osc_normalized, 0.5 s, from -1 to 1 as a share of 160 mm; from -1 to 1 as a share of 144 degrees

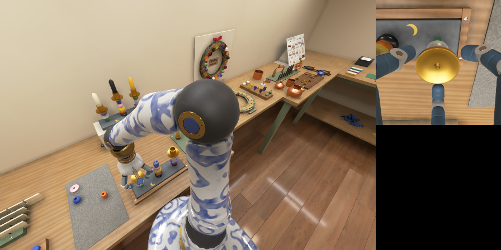R 366 97 102, 1 1 -100, 50 87 1, 63, tips 0 -39 146, 33 20 146, -35 20 146. Base. Camera 6 102 681, 58 -43 -69, -60 -80 0

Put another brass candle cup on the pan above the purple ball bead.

[0.013, -0.128, 0.275, -0.001, 0.000, 0.015, 0.40, 0.000, 0.069, 0.000, -0.060, -0.038, 0.001, 0.060, -0.032, 0.000, 0.000, 0.000, 0.000]
